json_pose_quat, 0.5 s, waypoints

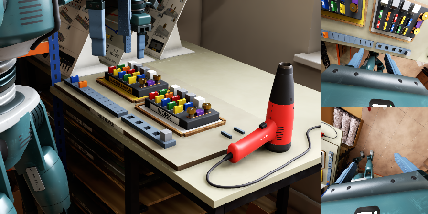R 405 -299 1249, 0 0 -100, 0 -100 0, 110. L 218 386 1002, -1 -1 -100, 78 -63 0, 60. Base. Camera 701 -1093 1491, -24 89 -40, 96 26 1
{"right": {"position": [0.405, -0.299, 1.249], "rotation": [0.000, -1.000, 0.000, 0.000], "gripper": 0.110}, "left": {"position": [0.218, 0.386, 1.002], "rotation": [0.001, 0.903, 0.430, -0.008], "gripper": 0.060}, "base": [0.000, 0.000, 0.000]}

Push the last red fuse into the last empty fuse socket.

{"done": true}
